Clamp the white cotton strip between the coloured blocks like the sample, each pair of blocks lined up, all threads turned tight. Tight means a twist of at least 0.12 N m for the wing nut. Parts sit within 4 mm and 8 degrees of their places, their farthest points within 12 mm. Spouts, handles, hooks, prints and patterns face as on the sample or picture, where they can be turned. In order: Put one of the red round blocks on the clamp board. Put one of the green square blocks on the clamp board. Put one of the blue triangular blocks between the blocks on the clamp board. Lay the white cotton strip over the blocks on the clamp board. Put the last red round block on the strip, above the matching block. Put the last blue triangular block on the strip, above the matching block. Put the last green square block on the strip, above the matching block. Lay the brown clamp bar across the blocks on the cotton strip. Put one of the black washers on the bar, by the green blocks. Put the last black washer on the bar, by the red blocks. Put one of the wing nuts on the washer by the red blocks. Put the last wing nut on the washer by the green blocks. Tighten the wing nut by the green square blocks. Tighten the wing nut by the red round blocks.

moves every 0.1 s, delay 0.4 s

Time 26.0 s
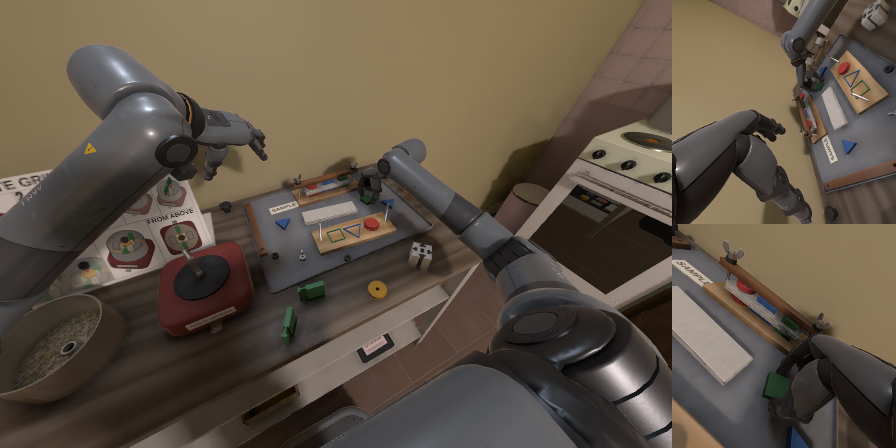C544 R523620406494600495447501585020t517520624i525568626m506544575r487540567e581586310 L445557355470585543427509432096t517513622i529394623m506393625r482393621e391564261

R480486465500507500500t502507499m500500497r500500497
R477488460500509500500
R475491457499509500500i499493498m500500497r500501498
R473493456499509500500
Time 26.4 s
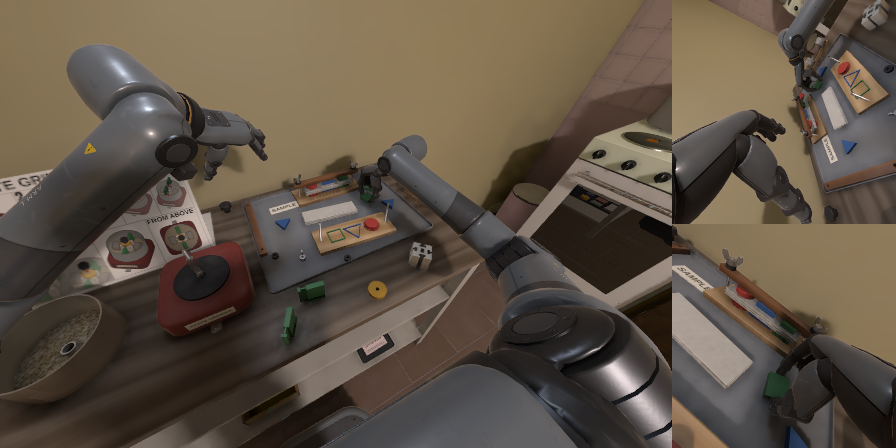C544 R522616404494600495449501586018t516521624i525568625m506544571r487540563e582586309 L445557355470585543427509432096t517513622i529394623m506393625r482393621e391564261

R473495456499510500500
R473498455499510500500
R476501459500509500500
R479504464500507500500
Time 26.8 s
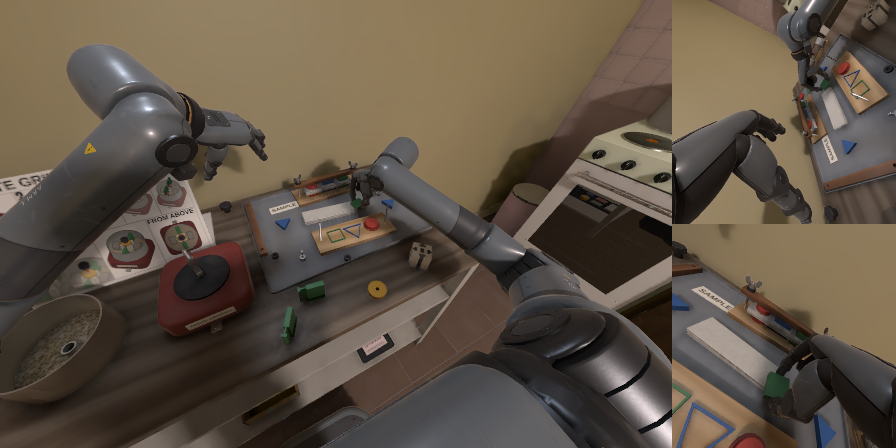C544 R513611387493600496460501591018t516521624i525568626m506544567r487541560e586589304 L445557355470585543427509432096t517513622i529394623m506393625r482393621e391564261

R485508474499505500500
R492512487
R497510496
R499505500
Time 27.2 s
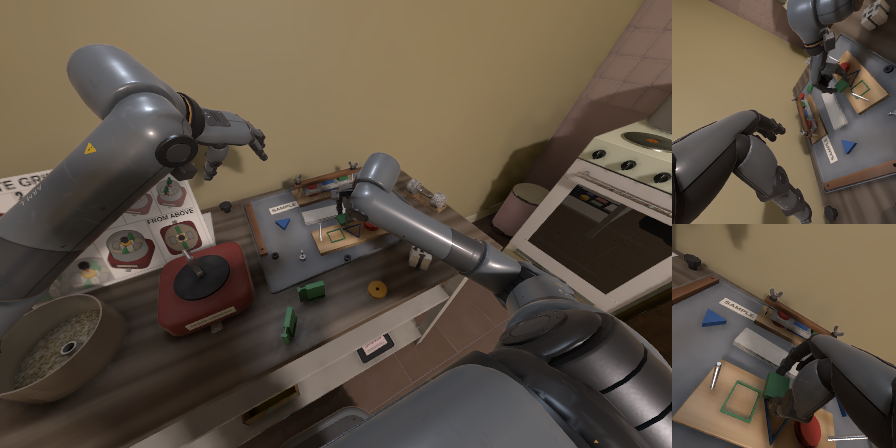C544 R501610368492600497474501596018t516521624i525568625m506544566r487541559e585594301 L445557355470585543427509432096t517513622i529394623m506393625r482393621e391564261

R500501500500500500500
hold
hold
R500501501499502500500
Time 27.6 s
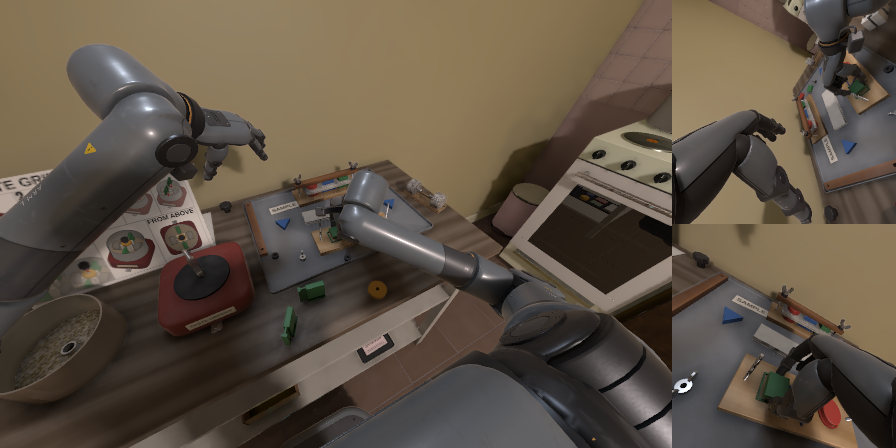C544 R497614360492600497478501598018t516521624i525568625m506544566r487541559e583597299 L445557355470585543427509432096t517513622i529394623m506393625r482393621e391564261

R500502501499503501500
R499503501
R500503500
R500503500
R500502500
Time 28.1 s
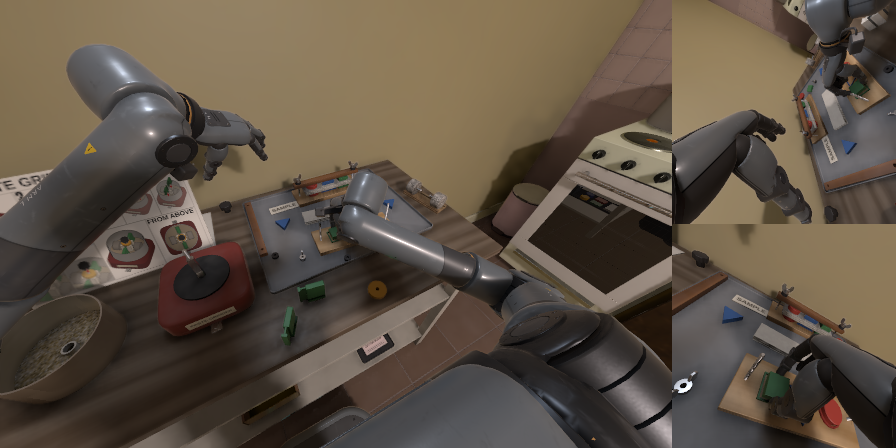C544 R497614360492600497479502598018t516521624i525568625m506544566r487541559e583597300 L445557355470585543427509432096t517513622i529394623m506393625r482393621e391564261

hold
hold
hold
Rt501504499i500496499
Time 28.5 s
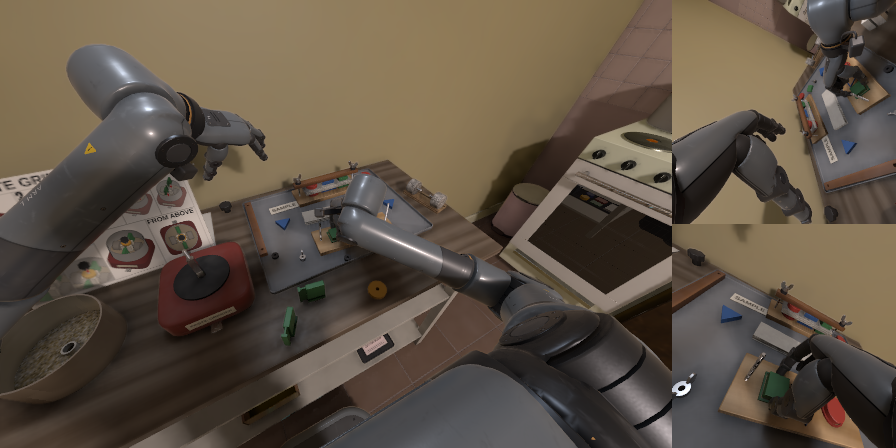C544 R497616361491600496481502598018t516521624i525568625m506544566r487541559e583598299 L445557355470585543427509432096t517513622i529394623m506393625r482393621e391564261

Rt500501500i500499500
Rt500499500i500501500
Rt500498500i500502500
Rt500498500i500502500
Rt500497500i500503500
Rt500493500i501509500m500500503r500499503
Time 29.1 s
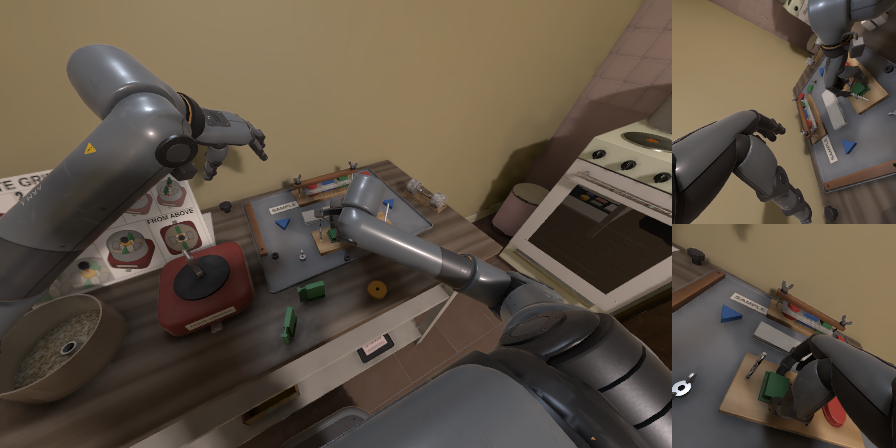C544 R497616361491600496481502598020t516520624i525569625m506544566r487541559e583598299 L445557355470585543427509432096t517513622i529394623m506393625r482393621e391564261

Ri501509500m500500506r500499505
Rt501496500m500500506r500499506
Rm500500505
Rm500500503r500500503
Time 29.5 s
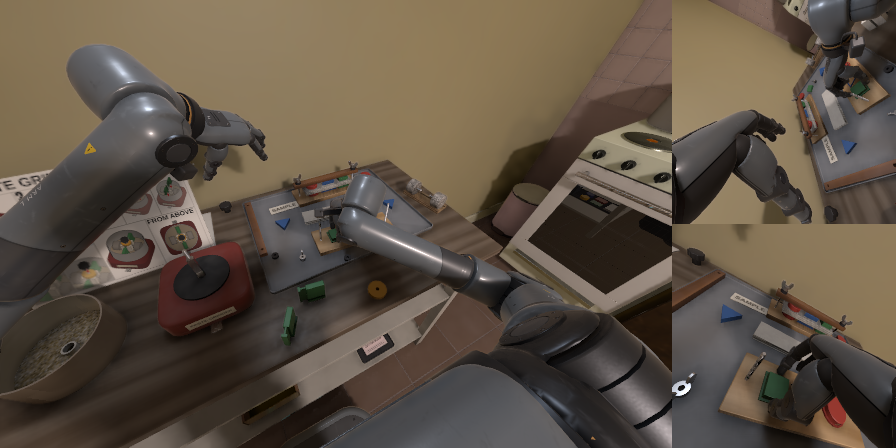C544 R497616361491600496481502598024t516517624i526572625m506544566r487541559e583598299 L445557355470585543427509432096t517513622i529394623m506393625r482393621e391564261

Rm500500502
R500496500 L496502498
R500489500m500500501 L490504495
R500479499 L481508491
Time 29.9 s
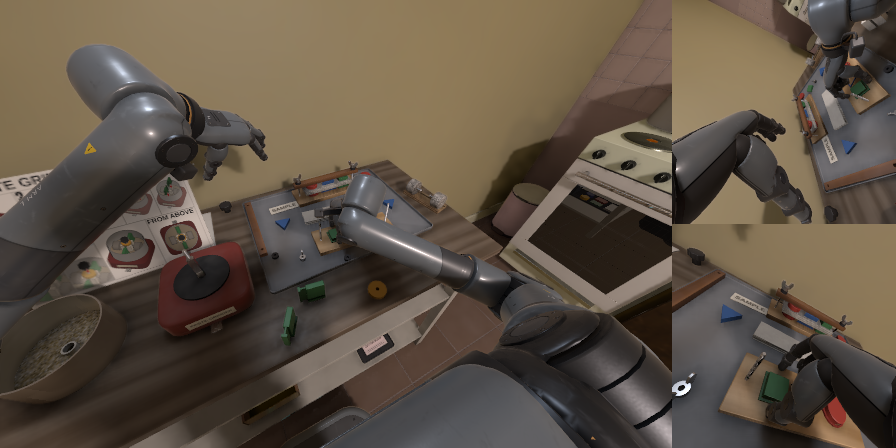C544 R497616361491600496481502598033t517512624i527580625m506544573r487540565e583598299 L445557355470585543427509432096t517513622i529394623m506393625r482393621e391564261

R499468499 L471512487
R491462502500500501500 L463516483
R479464507499501503500 L458518481
R467474512498501505500 L456519480
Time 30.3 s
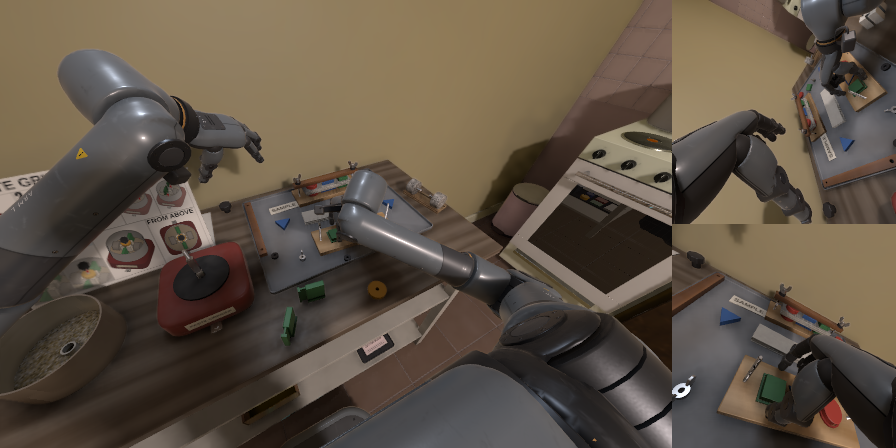C544 R497613361491600496481502598033t517512624i527580625m506544575r487540566e582598300 L441559353470585543427509432096t517513622i529394623m506393625r482393621e389565259

R458489514498501507500 L456519480
R455502515498502508500 L459517481
R456511515498502508500 L464515483
R458519515498501507500 L472512487
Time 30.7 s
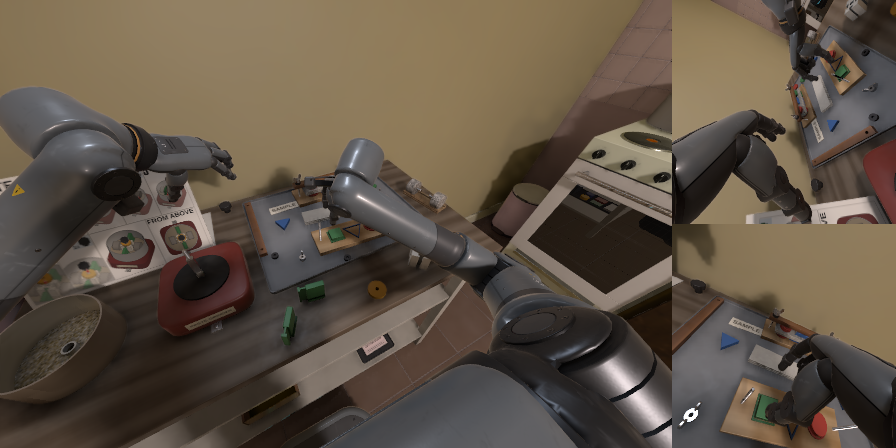C544 R490597363488599496482502598033t517512624i527580625m506544575r487540566e576594308 L425566346470585544427509432096t517513622i529394623m506393625r482393621e382571246

R459525514498501507500 L481508492
R466529512499502506500 L490504496
R477532508499501505500 L496502498
R487528505
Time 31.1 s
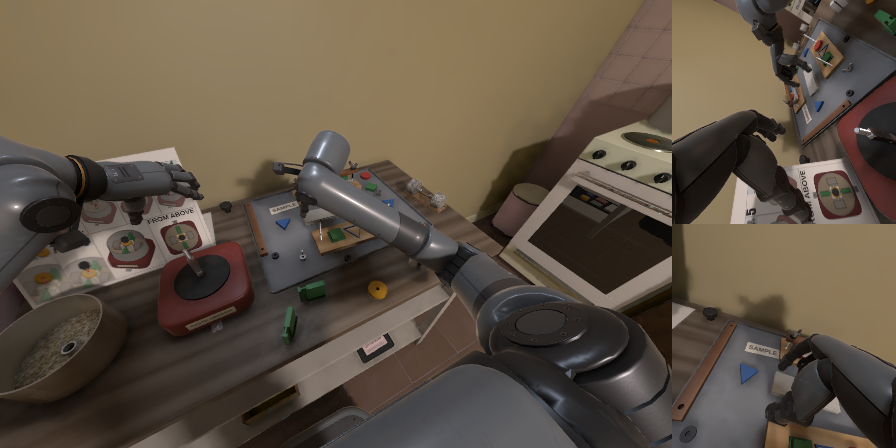C544 R471599369477597492483504599033t517512624i527580625m506544575r487540566e561595315 L408573338470585544427509432096t517513622i529394623m506393625r482393621e377574229

R496521502501501502500
R500513500501501501500
hold
R500501500
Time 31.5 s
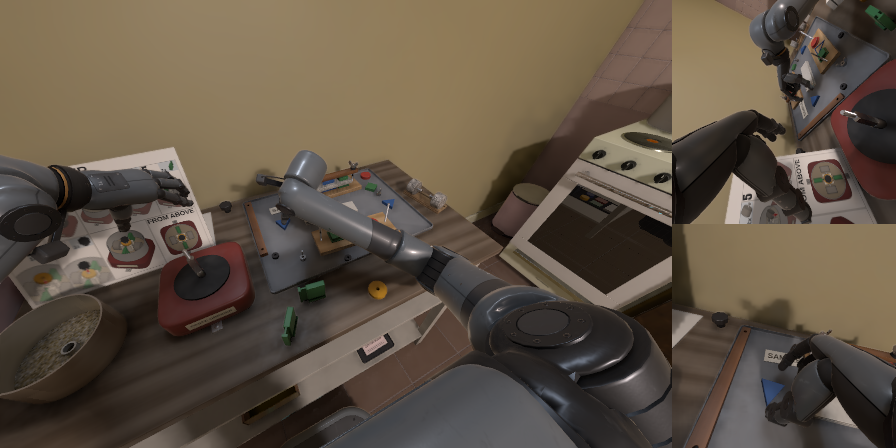C544 R458611373470595489484506599033t517512624i527580625m506544575r487540566e552597314 L404575336470585543427509432096t517513622i529394623m506393625r482393621e376574224

hold
hold
R501504499
R501508499
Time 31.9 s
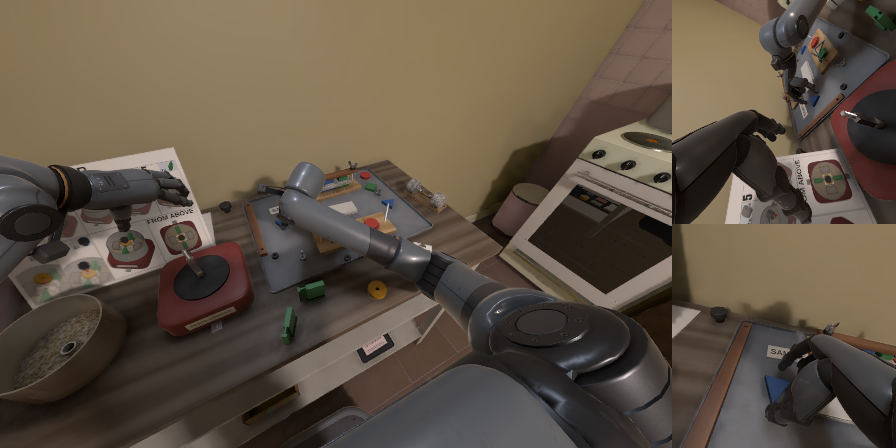C544 R457616374469595490485505599033t517512624i527580625m506544575r487540566e551600312 L404575336470585543427509432096t517513622i529394623m506393625r482393621e376574224

R500510500e504501499
R500510500
R500507500
R500504500 L500500500
hold
